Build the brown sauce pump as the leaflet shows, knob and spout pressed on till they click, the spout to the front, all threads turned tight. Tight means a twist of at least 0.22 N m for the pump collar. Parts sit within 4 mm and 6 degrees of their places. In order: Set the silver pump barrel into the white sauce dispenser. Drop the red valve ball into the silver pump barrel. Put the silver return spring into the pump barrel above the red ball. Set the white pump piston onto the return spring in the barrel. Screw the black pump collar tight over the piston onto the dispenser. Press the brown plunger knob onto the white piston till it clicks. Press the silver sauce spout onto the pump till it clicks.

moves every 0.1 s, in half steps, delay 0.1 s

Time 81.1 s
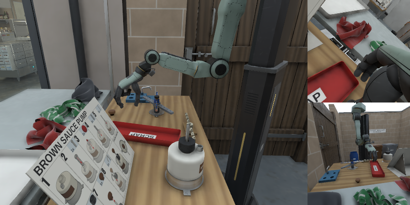C523 R467599482501600499401501487054t519520648i531592650m508592649r487548580e581554495

R443530580502504501500
R443532580502506501500
R444532578500506503500
R444534578500504503500
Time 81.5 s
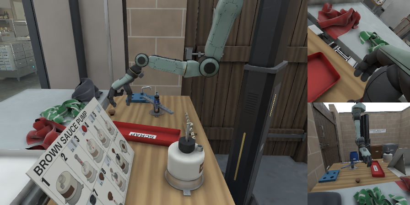C523 R454606500501600499400501491054t519520648i531592650m508592649r487548580e569552498

R444536578502504501500
R447538575502506501500
R451542569
R456544559502504501500
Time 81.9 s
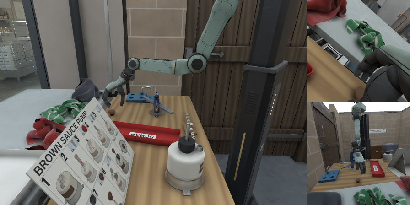C523 R443615517501600499400501494054t519520648i531592650m508592649r487548580e556548504

R468536543
R480526527502502501500
R492514511
R497502500
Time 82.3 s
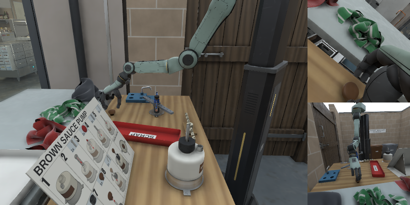C523 R438621524500600499400500496054t519520648i531592650m508592649r487548580e548545508

hold
hold
hold
hold
R500516500
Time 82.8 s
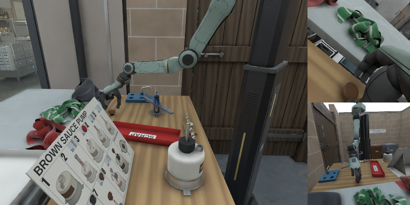C523 R438621524500600500400500496054t519520648i531592650m508592649r487548580e549545508

R500530497t500501500i499499500m500499500
R500532497t500505500i499495500m500496500
R498526499m500496500
R500514500t500504500i500496500m500496500
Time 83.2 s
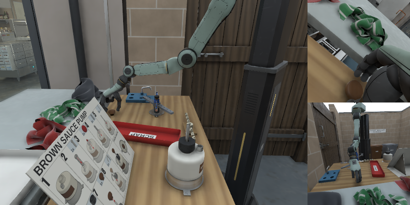C523 R438627523500600500400500496048t520522648i530589650m508590649r487548580e546544508

R500504500500502500500t500503500i500496500m500496500
Rt500503500i500496500m500496500
Rt500503500i500496500m500496500
Rt500503500i500496500m500496500
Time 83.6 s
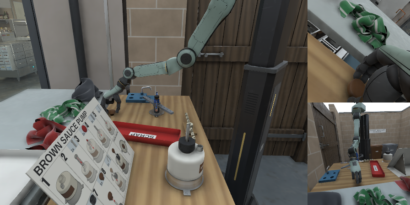C523 R437628523500600500400500497039t520526648i530584650m508585649r487548580e546543508

R502500501500502500500t500499500i500496500m500496500
Ri500499500m500501500
Rt501513498i500496499m499495499r500500498
Rt502528493i499490497m499489496r500500496
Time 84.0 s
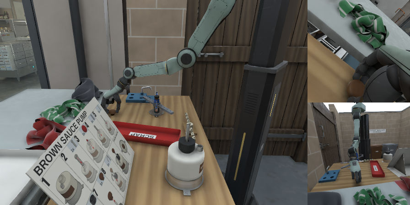C523 R438628523500600500400500497038t520525648i530581650m508583650r487548580e546544508

Rt503537488i498484495m499483493
R500498497t503534489i498483495r500500496
R505484494t503535489i498482495m500482494r500500497
R512468484r500500497
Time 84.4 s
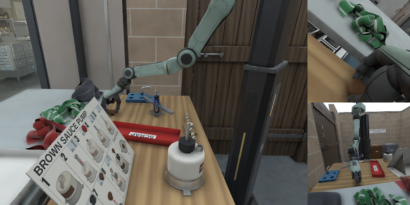C523 R438627523500600500400500497033t520529648i531581650m508582649r487548575e548544507

R523454465500498500500r500501497
R535448449500496500500t503535488m499482493r500501497
R544446438
R550450430501496498500r500501497
